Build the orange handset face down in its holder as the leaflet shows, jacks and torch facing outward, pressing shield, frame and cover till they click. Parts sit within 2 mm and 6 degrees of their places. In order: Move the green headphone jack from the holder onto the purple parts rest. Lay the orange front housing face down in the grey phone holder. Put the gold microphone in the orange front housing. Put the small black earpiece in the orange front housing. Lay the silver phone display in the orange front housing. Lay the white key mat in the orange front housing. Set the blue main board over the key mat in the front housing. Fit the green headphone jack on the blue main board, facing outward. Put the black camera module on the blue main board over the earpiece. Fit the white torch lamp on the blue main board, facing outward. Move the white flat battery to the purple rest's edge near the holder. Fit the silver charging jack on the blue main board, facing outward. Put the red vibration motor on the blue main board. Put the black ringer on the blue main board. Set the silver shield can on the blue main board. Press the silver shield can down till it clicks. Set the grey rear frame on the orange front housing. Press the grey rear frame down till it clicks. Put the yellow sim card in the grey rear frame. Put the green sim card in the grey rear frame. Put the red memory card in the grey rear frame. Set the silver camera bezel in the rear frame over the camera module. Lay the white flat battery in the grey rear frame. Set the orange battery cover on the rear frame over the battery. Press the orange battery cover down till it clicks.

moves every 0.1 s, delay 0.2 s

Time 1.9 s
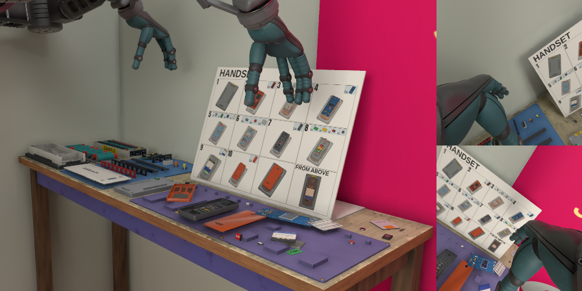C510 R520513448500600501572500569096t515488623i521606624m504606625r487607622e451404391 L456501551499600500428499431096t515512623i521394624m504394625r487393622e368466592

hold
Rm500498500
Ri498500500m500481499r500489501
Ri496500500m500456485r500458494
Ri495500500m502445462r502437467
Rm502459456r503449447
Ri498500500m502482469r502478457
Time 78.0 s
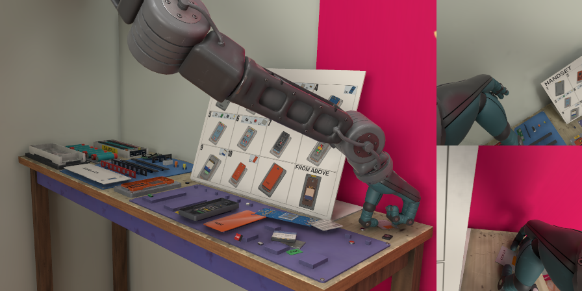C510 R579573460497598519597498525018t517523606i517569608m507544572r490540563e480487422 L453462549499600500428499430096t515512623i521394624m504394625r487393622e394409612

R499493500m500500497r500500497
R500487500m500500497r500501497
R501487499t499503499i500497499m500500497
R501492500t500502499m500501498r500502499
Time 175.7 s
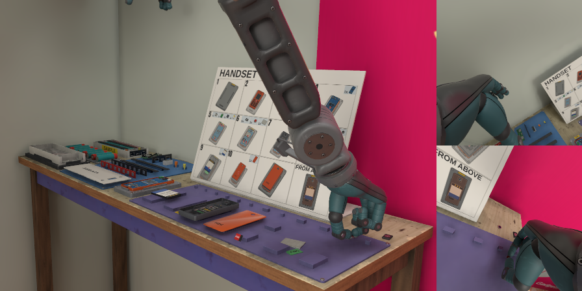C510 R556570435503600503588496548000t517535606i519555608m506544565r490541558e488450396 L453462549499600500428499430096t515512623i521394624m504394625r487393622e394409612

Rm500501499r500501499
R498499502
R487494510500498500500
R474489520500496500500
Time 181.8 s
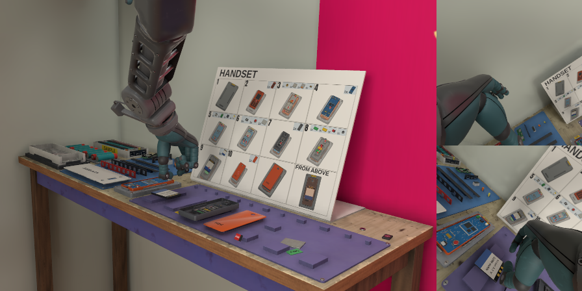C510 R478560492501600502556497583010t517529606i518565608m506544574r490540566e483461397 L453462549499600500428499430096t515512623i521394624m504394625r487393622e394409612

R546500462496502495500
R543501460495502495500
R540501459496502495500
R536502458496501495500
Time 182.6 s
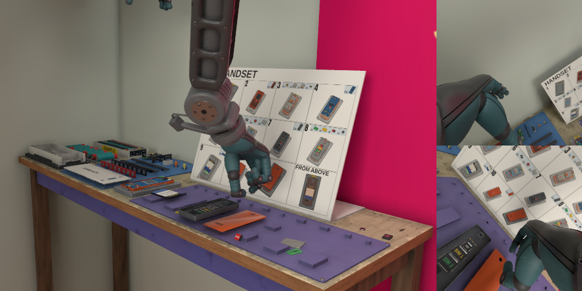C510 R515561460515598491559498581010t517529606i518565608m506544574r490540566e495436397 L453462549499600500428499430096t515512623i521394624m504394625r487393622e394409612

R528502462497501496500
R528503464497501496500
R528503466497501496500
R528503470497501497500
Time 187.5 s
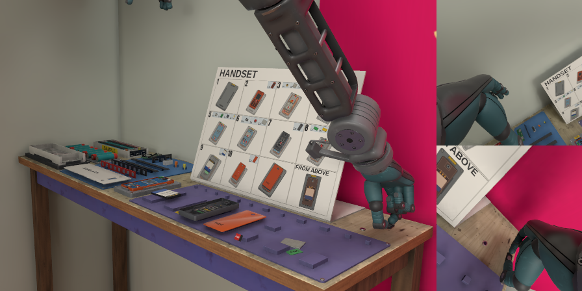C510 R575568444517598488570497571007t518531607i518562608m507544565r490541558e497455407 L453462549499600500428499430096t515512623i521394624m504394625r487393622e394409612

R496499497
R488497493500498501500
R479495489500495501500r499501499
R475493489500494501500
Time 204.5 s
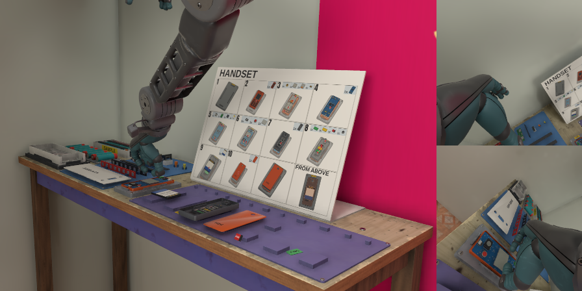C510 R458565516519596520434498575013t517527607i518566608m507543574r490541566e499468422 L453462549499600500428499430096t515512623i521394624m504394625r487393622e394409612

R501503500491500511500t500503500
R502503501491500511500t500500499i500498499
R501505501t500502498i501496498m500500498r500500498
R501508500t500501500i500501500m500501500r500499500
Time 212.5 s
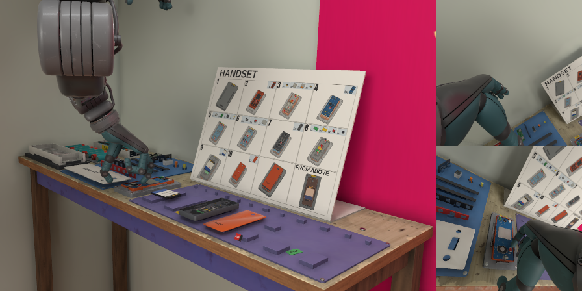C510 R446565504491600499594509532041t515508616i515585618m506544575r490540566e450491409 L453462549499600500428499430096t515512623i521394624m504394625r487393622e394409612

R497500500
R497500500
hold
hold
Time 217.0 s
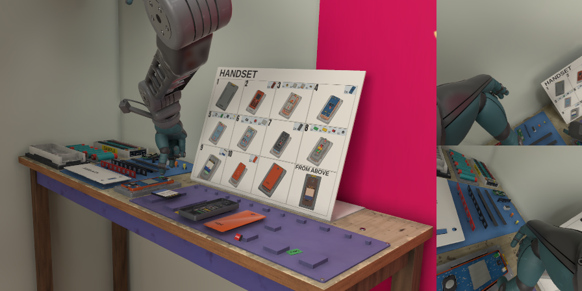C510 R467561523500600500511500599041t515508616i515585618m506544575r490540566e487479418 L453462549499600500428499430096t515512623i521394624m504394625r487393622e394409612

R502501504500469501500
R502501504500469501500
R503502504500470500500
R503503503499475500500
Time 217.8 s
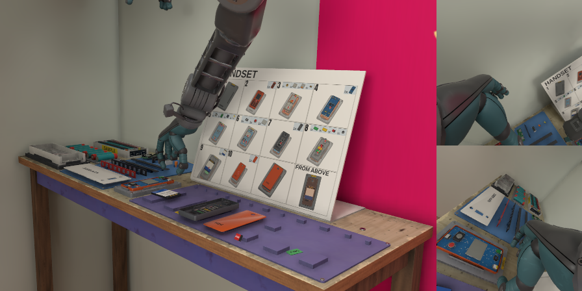C510 R468563525500600500438500579041t515508616i515585618m506544575r490540566e508463438 L453462549499600500428499430096t515512623i521394624m504394625r487393622e394409612

hold
R507493486t500503497i500496494
R514488469501499500500t500504499i500498500e504478474
R521489454501498500500t500506499i500495500m500499498r500501498e501474464
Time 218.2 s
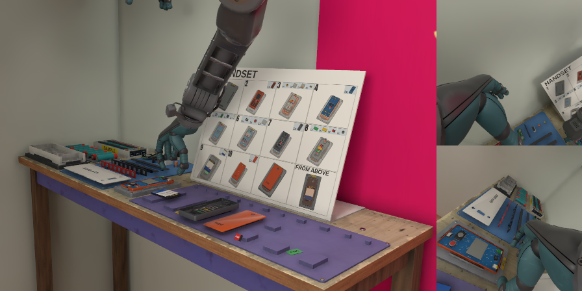C510 R468563525500600499437500578041t515508616i515585618m506544575r490540566e509463440 L453462549499600500428499430096t515512623i521394624m504394625r487393622e394409612

R522494450500498500500t500502498i499500500m500499500r500501500
R522498447500498501500t500502499i500497497m500500499r500500499
R523501446500497501500t500504500i500495497m500500497r500500498
R524503446500497500500t500499498i500501497m500500501r500499501
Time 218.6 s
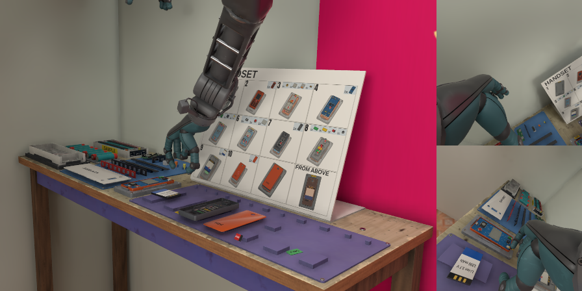C510 R477559507500600500435500576033t515513614i515581616m506543574r490541565e509453426 L453462549499600500428499430096t515512623i521394624m504394625r487393622e394409612

R523505447500497500500t500499499i500502500m500500501r500500501
R523508447t500502499i500499500m500500499r500500499
R522511449500498500500t500499498i500501499m500500501r500500501
R518514458500498500500m500500501
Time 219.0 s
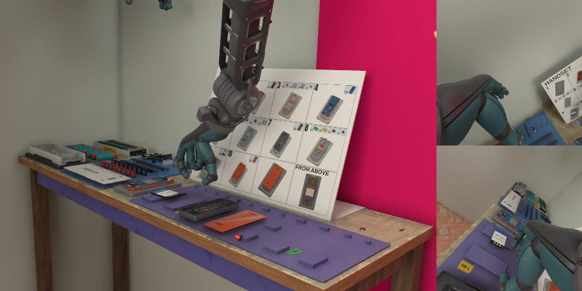C510 R487560484499600501433499574033t515514613i515580613m506543574r490540565e504446412 L453462549499600500428499430096t515512623i521394624m504394625r487393622e394409612

R513514470500498500500
R507509485
Rt500499500
hold
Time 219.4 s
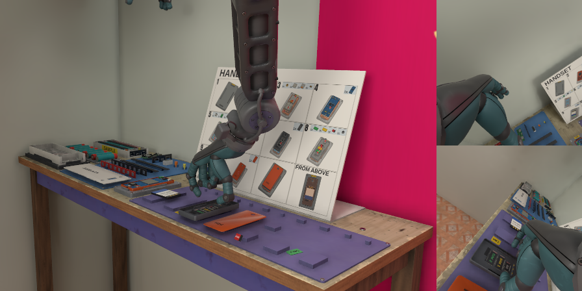C510 R494566469499600501431498572034t515513611i515581612m506543574r490540566e501443407 L453462549499600500428499430096t515512623i521394624m504394625r487393622e394409612

hold
R500505500500499500500
R499509500
R499509500
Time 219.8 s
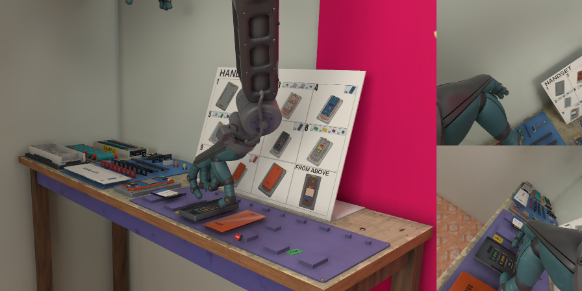C510 R494566469499600501431499572035t515512611i515581612m506543574r490540566e501444407 L453462549499600500428499430096t515512623i521394624m504394625r487393622e394409612

R500507500
hold
R500501500
hold
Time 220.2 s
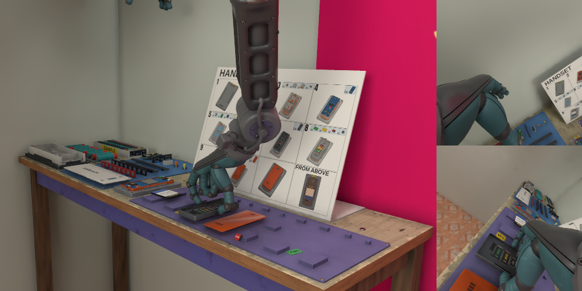C510 R494570469498600501430498572035t515512611i515581612m506543574r490540566e501446408 L453462549499600500428499430096t515512623i521394624m504394625r487393622e394409612

hold
Rt501505496i501496496
hold
Ri501496497
Rt499500502i500499501
Rt499502502i500495501m500500497r500500498
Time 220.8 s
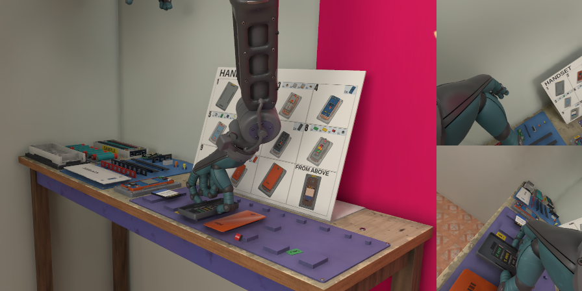C510 R494570469499600501430498572031t516516608i516579609m506543574r490540566e501446408 L453462549499600500428499430096t515512623i521394624m504394625r487393622e394409612

Rt500506501i501491499r500500497
Rt500508499m500500497
Rm500500497r500500497
R500499500m500500497r500500497
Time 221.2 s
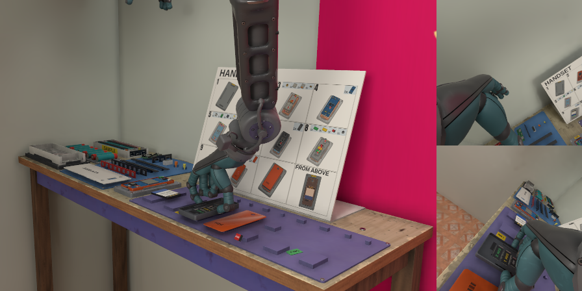C510 R494570469499600501430498572030t515515610i516578610m506543572r490540565e501446408 L453462549499600500428499430096t515512623i521394624m504394625r487393622e394409612

R500497500m500500497
R500492500t501508499m500500497r500500497
R500486500
R500487500m500500497r500501497
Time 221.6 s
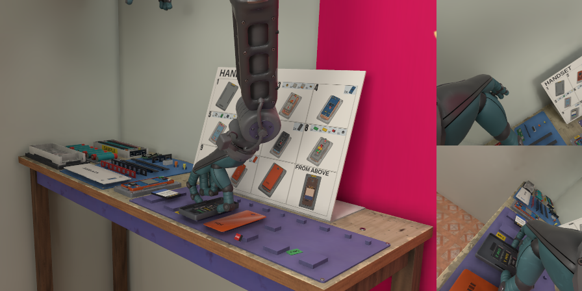C510 R494569469499600501430498572030t515515610i516577610m506544568r490540561e501446408 L453462549499600500428499430096t515512623i521394624m504394625r487393622e394409612

R500493500
hold
Rm500501498r500501498
hold
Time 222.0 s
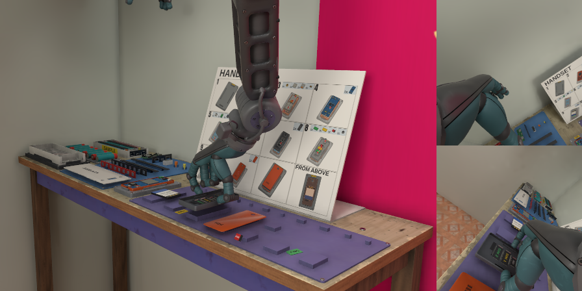C510 R494565468499600501430499572030t515515610i516577610m506544565r490541558e501443406 L453462549499600500428499430096t515512623i521394624m504394625r487393622e394409612

R495497507
R486490518i501494499m500501499r500501499
R476488530e505499506
R470490538500501501500
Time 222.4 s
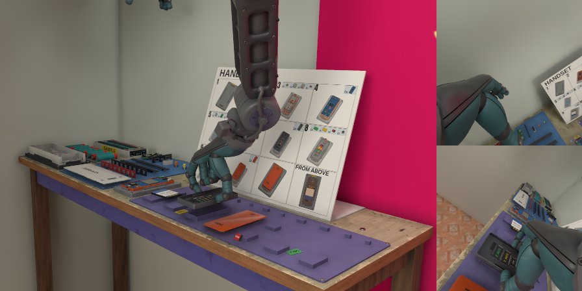C510 R492564470499600501430499572030t515515610i516577610m506545563r490542556e501443406 L453462549499600500428499430096t515512623i521394624m504394625r487393622e394409612

R466494543
R464497543
R465499544
R465501544500501500500
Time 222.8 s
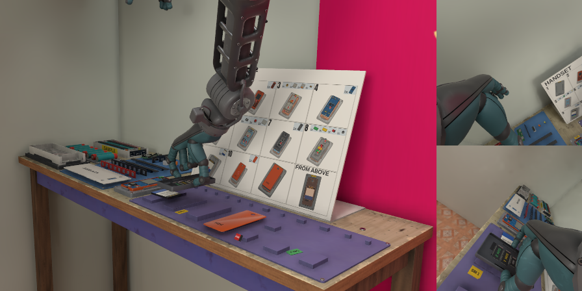C510 R479560486498600500431498572031t515516610i516577610m506545562r490543555e503445410 L453462549499600500428499430096t515512623i521394624m504394625r487393622e394409612

R465504543499501501500e510523535
R465507543
R469510538
R475512529
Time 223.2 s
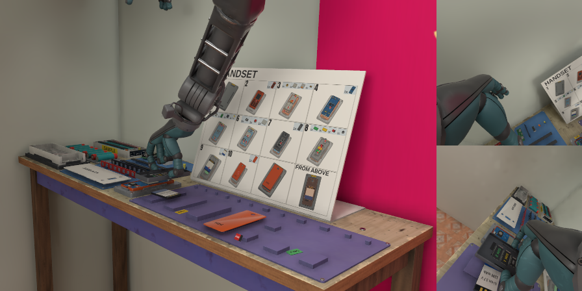C510 R465561503497600499431499573031t515516610i516577610m506545562r490543555e507454422 L453462549499600500428499430096t515512623i521394624m504394625r487393622e394409612

R485510517500501500500
R494505507
hold
hold
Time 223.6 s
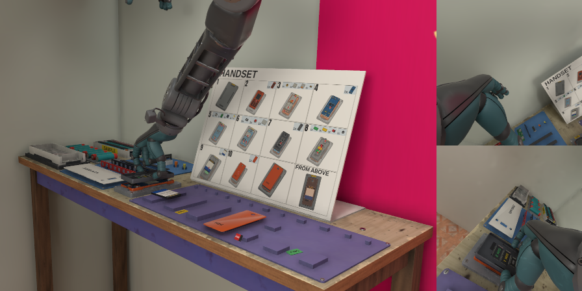C510 R456565514497600499432499573031t515516610i516577610m506545562r490543555e507464434 L453462549499600500428499430096t515512623i521394624m504394625r487393622e394409612

R500500500
R500502500
R500504500501501499500
R499505500
R499504500500500499500
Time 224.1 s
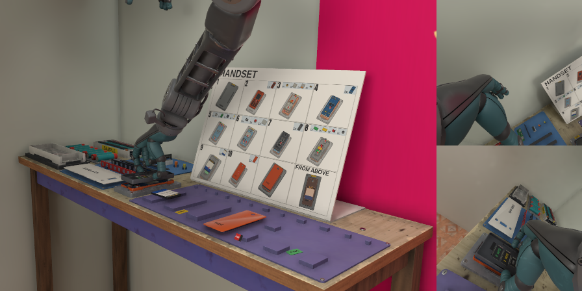C510 R456566514497600499432499573031t515516610i516577610m506545562r490543555e507464434 L453462549499600500428499430096t515512623i521394624m504394625r487393622e394409612

hold
R501501500
hold
hold
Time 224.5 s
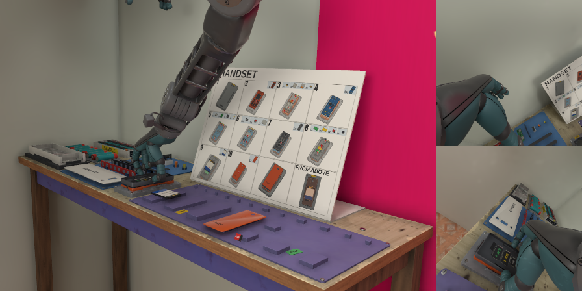C510 R456567514499600500432499574031t515516610i516577610m506545562r490543555e506465434 L453462549499600500428499430096t515512623i521394624m504394625r487393622e394409612

Rt502508498
Rt501504499i500497499
Rt499500500i500499500
Rt499499503i500502504
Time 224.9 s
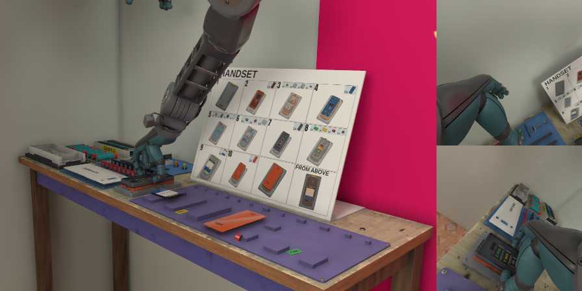C510 R456567514499600500432499574031t516516610i516577610m506545562r490543555e506465434 L453462549499600500428499430096t515512623i521394624m504394625r487393622e394409612

Rt499497506i500503506
Rt499498505
Rt500499503
R500499500t500498501i500501501m500499505r500498505
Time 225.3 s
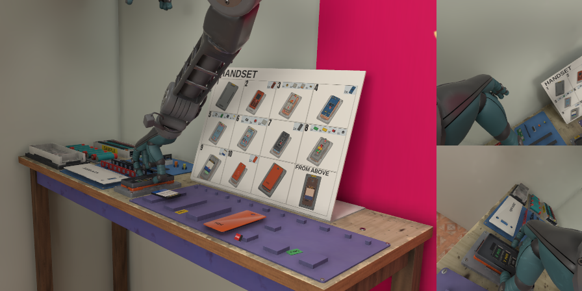C510 R456567514499600500432499574034t515514612i516580614m506545562r490543555e506465434 L453462549499600500428499430096t515512623i521394624m504394625r487393622e394409612

R500497500i500502500m500498507r500499506
R500492500t500498500m500498507r500500507
R500486500m500500506r500499506
R500487500m500500505
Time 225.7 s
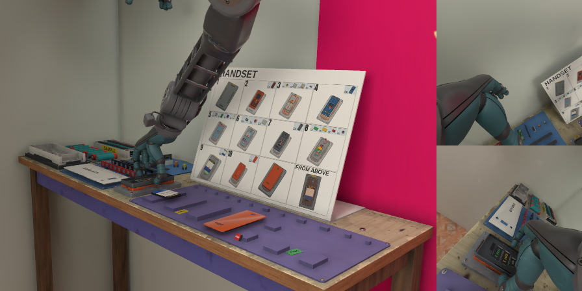C510 R456566514499600500432499574037t515511616i515583616m506544568r490541560e506465434 L453462549499600500428499430096t515512623i521394624m504394625r487393622e394409612

R500493500r500499503
Ri500501500
hold
hold
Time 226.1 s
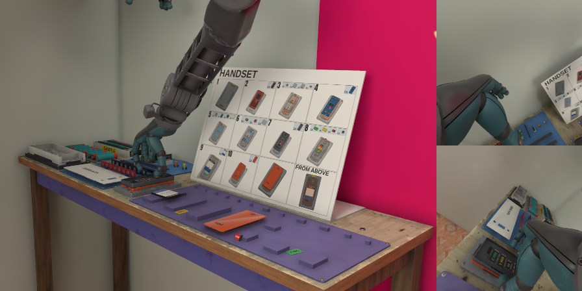C510 R456562514499600500432499574038t515510615i515583616m506543574r490540566e507463432 L453462549499600500428499430096t515512623i521394624m504394625r487393622e394409612

R500501500t501509492i501490492
R500502500t500503499i500497500
R500503500t500504499i500496499m500500498r500500498
R500503500501500500500t500501496i500499496m500500501r500499500
R500503500t500501494i500499494m500500501r500500501
R501503500t500500495i500499496r500500501
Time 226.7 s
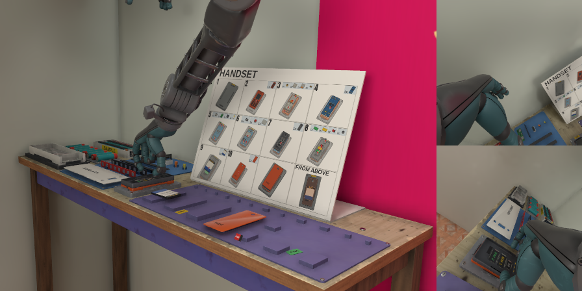C510 R456563514499600500432499574031t515515613i516579614m506543574r490540566e507463432 L453462549499600500428499430096t515512623i521394624m504394625r487393622e394409612

R501505500t501502498i501498499
R500507500t500501499i500499499
R499509500t501505498i501495498m500500498r500500498
R500508500t500501500i500499500m499500500r500500499
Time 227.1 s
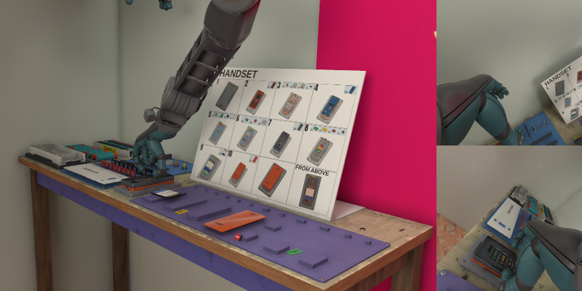C510 R456564514499600501432499574028t516517607i516576608m506543574r490540566e506464433 L453462549499600500428499430096t515512623i521394624m504394625r487393622e394409612

Rt500503499i500496499m500500499r500500499
Rt500504500i500496500m500500497r500500497
hold
Ri500498500m500500497r500500497
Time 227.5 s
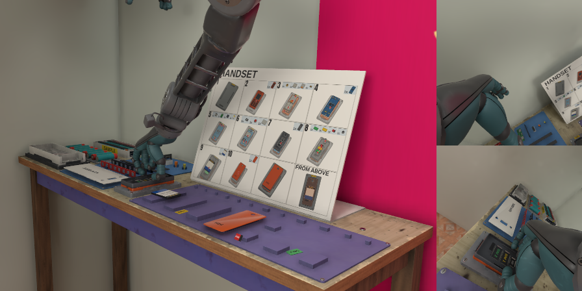C510 R456567514499600501432498574023t516520606i517573607m506543574r490540565e506465434 L453462549499600500428499430096t515512623i521394624m504394625r487393622e394409612

R499502500t501501500i500501500m500500497r500500497
R499505500t501500501i500502501m500500497r500501498
R499507500t500499501
R499508499i499503501m500500501r500501501
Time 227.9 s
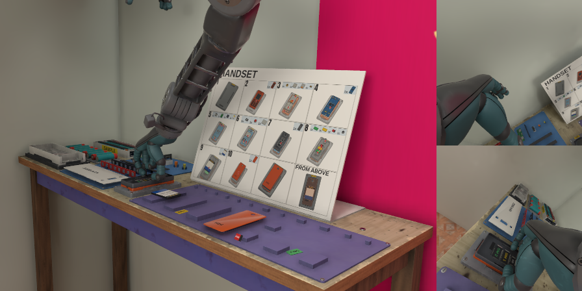C510 R456567514499600501432499574019t516523605i517570606m506544569r490540560e506465434 L453462549499600500428499430096t515512623i521394624m504394625r487393622e394409612

R499510499t500498501m500500502r500500502
Rm500500503r500499503
hold
R499507499m500500502r500500502
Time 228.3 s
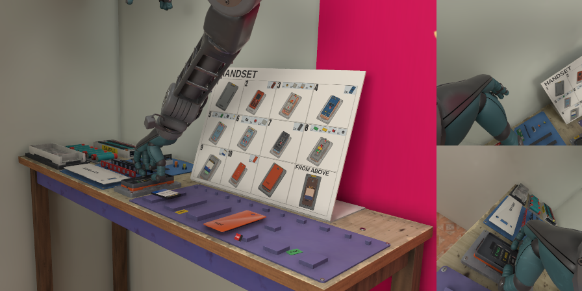C510 R456568514499600501432499574019t517523604i517570606m506543569r490541561e506465434 L454462548499600500428499430096t515512623i521394624m504394625r487393622e394409612

R499505499
R499502499r500500501
R499500499m500500501
R499498499r500500501
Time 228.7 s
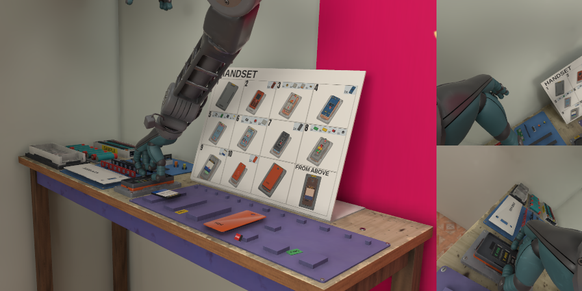C510 R456567514499600501432499574020t517522605i517571606m506543572r490541564e506465434 L453462549499600500428499430096t515512623i521394624m504394625r487393622e394409612

R500496499m500500501
R500497500
Rt500499501i500501501m500500502r500500502
hold
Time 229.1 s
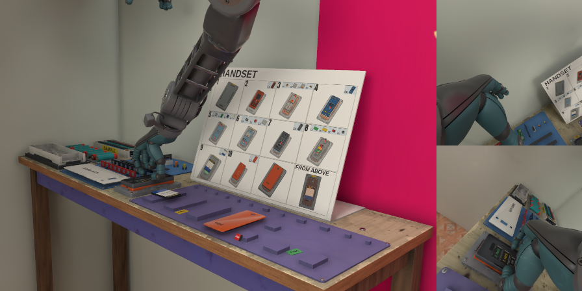C510 R456566514499600501432499574022t517521606i517573607m506543573r490541565e506465433 L453462549499600500428499430096t515512623i521394624m504394625r487393622e394409612

Rt500499500i500501500
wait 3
R500502500
R500504500
R500504500
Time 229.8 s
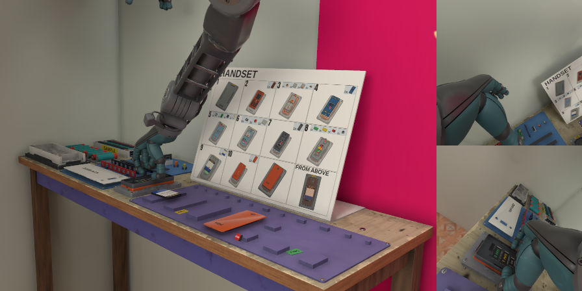C510 R456566514499600501432499574024t517520606i517574607m506543574r490541566e506465433 L453462549499600500428499430096t515512623i521394624m504394625r487393622e394409612

R500502500
hold
hold
R500498500i500500501
R500494500t499500501
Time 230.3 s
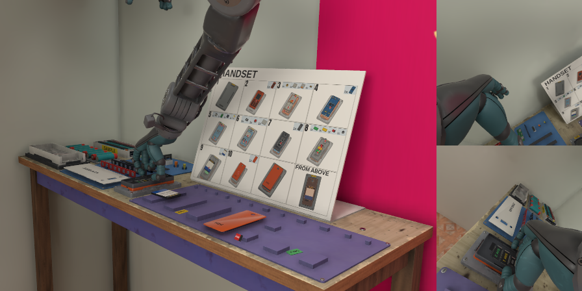C510 R456567514499600501432499574024t517520606i517574607m506543574r490541566e506465434 L453462549499600500428499430096t515512623i521394624m504394625r487393622e394409612

R500486500
R500481500
R501486500
hold
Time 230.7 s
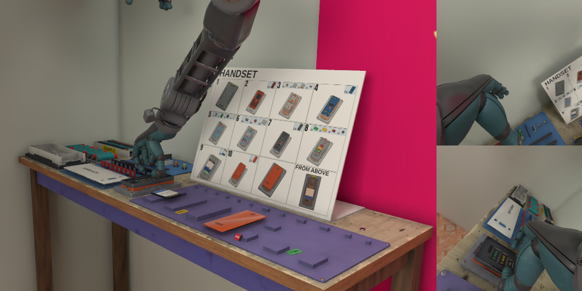C510 R456563514499600501432499574024t516520607i517574608m506543574r490541566e506464432 L453462549499600500428499430096t515512623i521394624m504394625r487393622e394409612

hold
R499500500
hold
R501499498500502500500t500496501i499505501
R506494486499511500500t499489509i498511510
R511491472499520501500t499490509
